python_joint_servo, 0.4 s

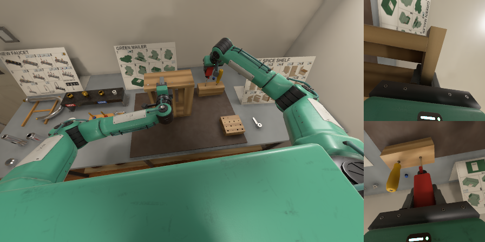R joints 63 39 -60 83 48 -73 38, 784 -284 217, 53 0 -85, 1 100 0, 42. L joints 55 23 -85 111 -33 -85 -3, 638 14 276, 100 -1 0, 0 0 100, 18. Torso joints 786. Base. Head -9 58. Camera 126 -11 702, 52 -8 -85, -15 -99 0
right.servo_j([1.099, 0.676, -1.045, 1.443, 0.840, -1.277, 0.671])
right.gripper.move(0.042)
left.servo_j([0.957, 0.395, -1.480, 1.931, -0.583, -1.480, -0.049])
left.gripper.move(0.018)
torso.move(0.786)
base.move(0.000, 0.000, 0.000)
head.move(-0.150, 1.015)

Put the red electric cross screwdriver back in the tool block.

right.servo_j([1.079, 0.675, -1.047, 1.437, 0.827, -1.256, 0.672])
right.gripper.move(0.031)
left.servo_j([0.957, 0.394, -1.480, 1.930, -0.594, -1.480, -0.045])
left.gripper.move(0.000)
